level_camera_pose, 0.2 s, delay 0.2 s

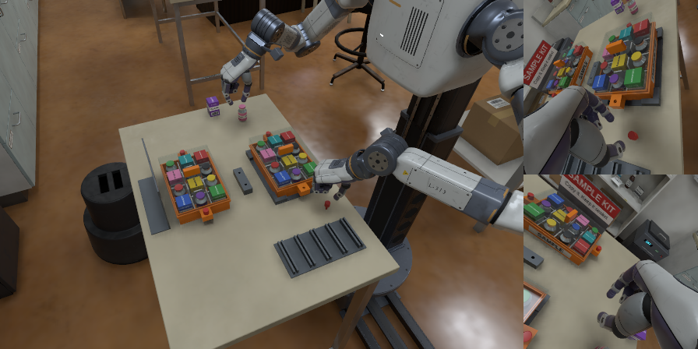R -71 609 889, 0 100 0, -92 0 -40, 13, tips 15 27 125, 15 67 125, 7 44 74, -10 41 66, -21 39 60. L 173 683 591, 0 100 0, 86 0 -52, 19, tips 15 -22 124, 15 -70 125, 6 -43 74, -10 -40 66, -21 -39 59. Base. Camera 761, 0 72 69, 100 0 0
R482652472500600500408500460013t500500500i500500500m500500500r500500500l500500500 L543671398500600500586500448019t500500500i500500500m500500500r500500500l500500500 B500500500

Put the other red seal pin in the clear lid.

Rt500500499r500500499 L544677399500600500593500462021t500501500i500498501r500500501
